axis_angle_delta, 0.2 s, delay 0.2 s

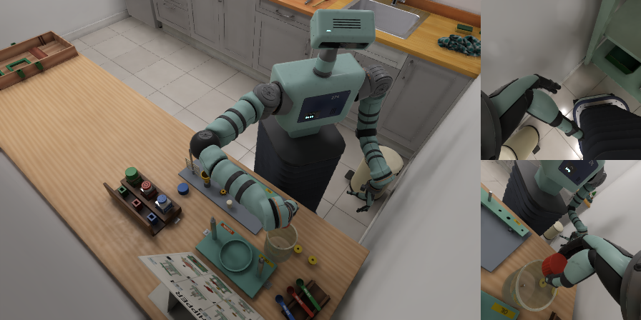R 445 -286 1073, 1 1 -100, -49 87 0, 37, tips 13 13 105, 18 62 105, 3 62 105. L 308 154 755, -48 -43 -77, -69 -35 63, 81, tips 13 10 103, 18 -89 104, 3 -90 105. Base. Camera 813 -553 1896, -60 19 -78, 28 96 2

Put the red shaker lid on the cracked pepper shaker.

right position: -6.1 -8.3 1.1; rotation: -0.03 0.03 1.00 13.1; gripper: 2.2; thumb: 0.1 2.0 -0.4; index: -0.1 -1.3 -0.3; middle: 0.0 -0.8 -0.2
left position: 0.0 0.0 0.0; thumb: 0.0 0.0 0.0; index: 0.0 0.0 0.0; middle: 0.0 0.0 0.0
base: 0.0 0.0 0.0
